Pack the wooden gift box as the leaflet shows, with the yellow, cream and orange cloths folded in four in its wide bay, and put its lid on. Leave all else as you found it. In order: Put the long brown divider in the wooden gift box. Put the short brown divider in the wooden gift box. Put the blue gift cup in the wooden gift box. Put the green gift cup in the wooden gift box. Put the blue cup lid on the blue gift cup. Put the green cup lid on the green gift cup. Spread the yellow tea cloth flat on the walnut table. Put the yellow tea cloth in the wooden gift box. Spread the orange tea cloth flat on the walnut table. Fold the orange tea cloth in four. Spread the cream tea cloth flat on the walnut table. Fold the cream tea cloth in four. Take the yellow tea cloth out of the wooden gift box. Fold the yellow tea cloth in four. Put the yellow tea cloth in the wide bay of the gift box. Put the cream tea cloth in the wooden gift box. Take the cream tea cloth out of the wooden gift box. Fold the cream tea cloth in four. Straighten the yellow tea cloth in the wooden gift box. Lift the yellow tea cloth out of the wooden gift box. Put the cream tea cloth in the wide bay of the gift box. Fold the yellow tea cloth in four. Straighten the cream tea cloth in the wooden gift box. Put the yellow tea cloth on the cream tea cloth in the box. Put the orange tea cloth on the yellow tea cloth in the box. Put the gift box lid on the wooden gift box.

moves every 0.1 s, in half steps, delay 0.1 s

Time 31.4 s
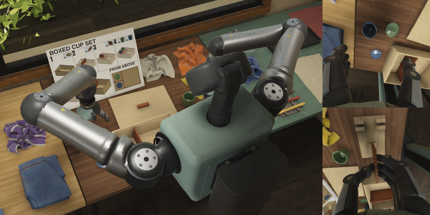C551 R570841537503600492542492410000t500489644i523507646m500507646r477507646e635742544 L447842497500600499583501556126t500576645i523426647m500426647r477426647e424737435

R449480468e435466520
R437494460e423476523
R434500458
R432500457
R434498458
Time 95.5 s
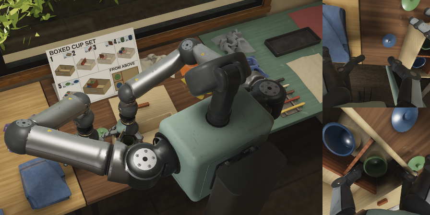C551 R484870502499600500404499529055t500461645i523604627m500534647r477591639e542761528 L447851472500600500590500544055t500537645i523397629m500465646r477398629e417742415

R503496500
R503494500m500505500
R503488500t500498499m500505500
R503484500m500505500
R503486500t500499500
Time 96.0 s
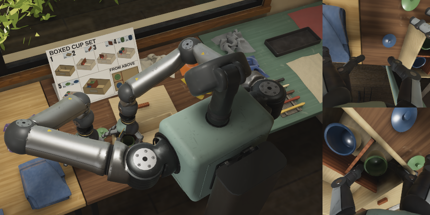C551 R485869502499600500404499530058t500460645i523604627m500536647r477591639e543759529 L447851472500600500590500544055t500537645i523397629m500465646r477398629e417742415

R503488500t500502500
R503488500
R503490500
Rm500501500
hold
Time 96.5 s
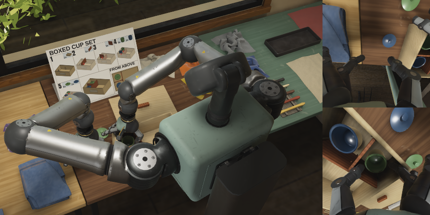C551 R485866502499600500404500529059t500462645i523604627m500538647r477591639e543758529 L447851472500600500590500544055t500537645i523397629m500465646r477398629e417742415

Rm500500501
Rm500499500
R501496498
R503486500m500498500
R503470500i500500501m500499500r500504497
R503454500i500499501r500506495
R506440502e504460508
R516438505500496500500r500507494e513454516
